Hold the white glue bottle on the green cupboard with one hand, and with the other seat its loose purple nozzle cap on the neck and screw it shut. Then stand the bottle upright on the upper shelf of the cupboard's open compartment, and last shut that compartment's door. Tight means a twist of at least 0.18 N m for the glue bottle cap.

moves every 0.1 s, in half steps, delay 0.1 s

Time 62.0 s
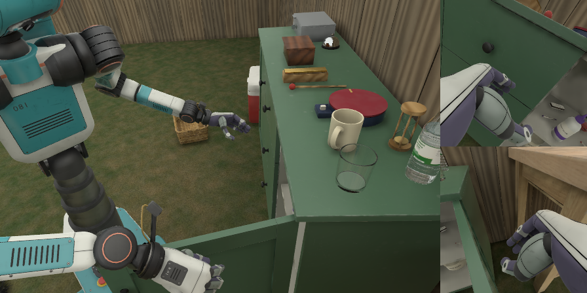C538 R485644332537579549580500440018t515527622i521563623m504557623r488558619l472594602e377571300 L506669490561545434427499432074t515497622i521408622m504408623r488407619l472408603e385614507

R503508501t500504500i500496499m500495500r500495500
Rt500504500i500498500 L499500503
R499496503t500504500i500501500 L499500503
R499500498t500504500i500501500 L501500497
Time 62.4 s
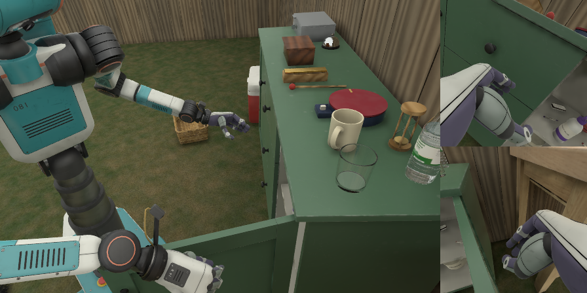C538 R486646333537579549580500440009t515532622i521559622m504551623r488552620l472594602e378574300 L505669491561545435428499431074t515497622i521408622m504408623r488407619l472408603e385614507

R499500496t500504500i500498500 L502500495
R499498496t500504500i500499500
Rt500504500 L501498497
Rt499504500i500498500
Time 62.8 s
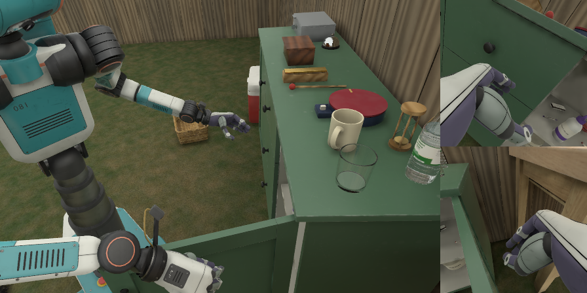C538 R485646332537579549580500440003t516536622i521559622m504551623r488552619l472594602e378574300 L506669490561545435427499431074t515497622i521408622m504408623r488407619l472408603e385615507

R495500515t499504500i500496499
R491500538502500499500t500504500i500495499 L499500503
R485500555503500497500t500504500i500496499
R484500562505500496500t500502500i500499500
